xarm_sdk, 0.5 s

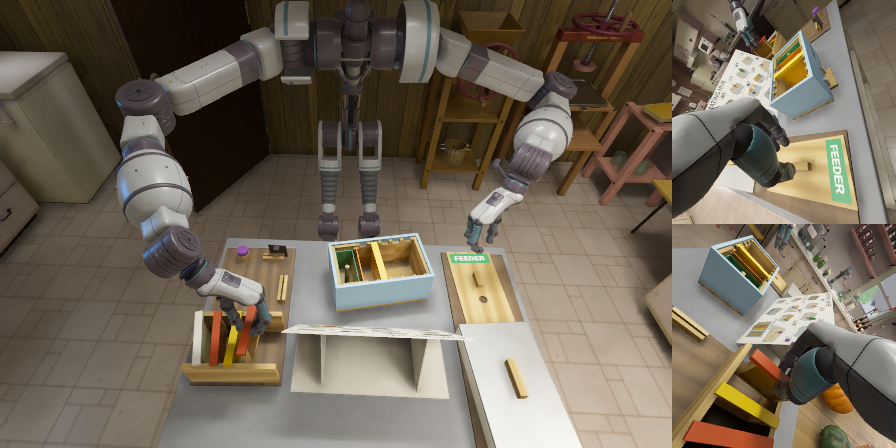R 835 -278 176, 28 -1 -96, 2 100 0, 14, tips 22 41 154, 30 76 155, 6 75 154. L 568 364 151, 22 14 -97, -47 88 2, 31, tips 21 -32 153, 30 -84 155, 6 -84 154. Base. Camera 1238 -70 954, -68 0 -73, 1 100 0
right.set_servo_cartesian([835.5, -277.6, 176.5, -179.8, 16.3, 178.9])
right.set_gripper_position(102)
right.move_thumb(22.3, 40.7, 153.9)
right.move_index(29.7, 76.0, 155.5)
right.move_middle(5.6, 74.7, 154.5)
left.set_servo_cartesian([567.7, 363.6, 151.4, 178.9, 15.1, -152.0])
left.set_gripper_position(224)
left.move_thumb(21.4, -31.9, 153.2)
left.move_index(29.7, -83.6, 154.7)
left.move_middle(6.0, -83.8, 154.2)
base.move(0.0, 0.0, 0.0)

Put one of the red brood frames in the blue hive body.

right.set_servo_cartesian([794.9, -228.5, 251.1, -179.8, 16.1, 178.9])
right.set_gripper_position(1)
right.move_thumb(22.0, 55.2, 149.9)
right.move_index(29.6, 69.8, 153.7)
right.move_middle(6.1, 66.2, 150.8)
left.set_servo_cartesian([567.3, 363.7, 150.8, 178.9, 15.1, -152.0])
left.set_gripper_position(221)
left.move_thumb(21.8, -32.4, 152.8)
left.move_index(29.6, -83.4, 154.8)
left.move_middle(6.0, -84.0, 154.3)
